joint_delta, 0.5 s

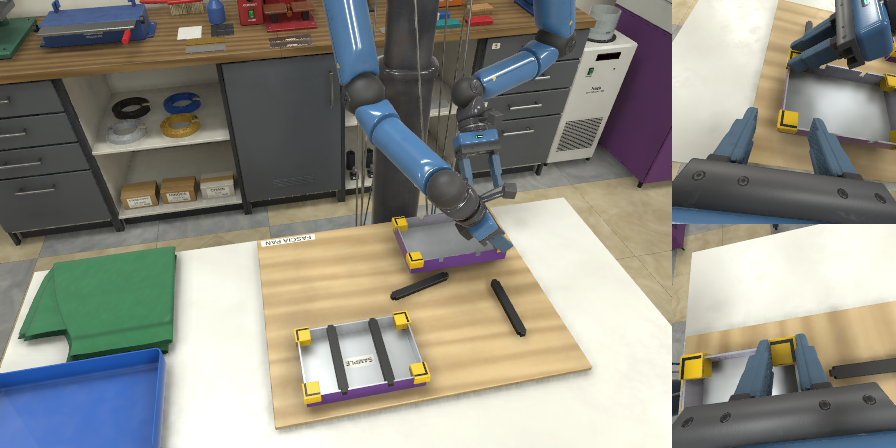R joints -26 17 70 41 -76 101, 468 132 87, -10 66 -74, 99 15 0, 29. L joints -57 -35 123 -46 -71 -105, 320 124 128, 74 11 -67, 15 -99 0, 60. Torso joints 830. Base. Camera 1213 -245 840, -74 2 -68, 4 100 -2

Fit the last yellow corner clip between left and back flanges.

R500504475503515486471 L501500500500501499500 B500500500
